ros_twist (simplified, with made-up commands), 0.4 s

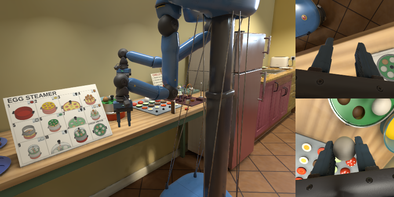R 462 276 211, -1 7 -100, 82 57 3, 37. L 121 510 84, 0 1 -100, 50 86 1, 41. Base. Camera -653 982 446, 75 -62 -25, -64 -76 -5

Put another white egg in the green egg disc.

right_twist: {linear: {x: 0.000, y: 0.000, z: 0.000}, angular: {x: 0.00, y: 0.00, z: 0.00}}
right_gripper: {position: 0.033}
left_twist: {linear: {x: 0.000, y: 0.000, z: 0.000}, angular: {x: 0.00, y: 0.00, z: 0.00}}
left_gripper: {position: 0.041}
cmd_vel: {linear: {x: -0.013, y: 0.169}, angular: {z: -0.003}}
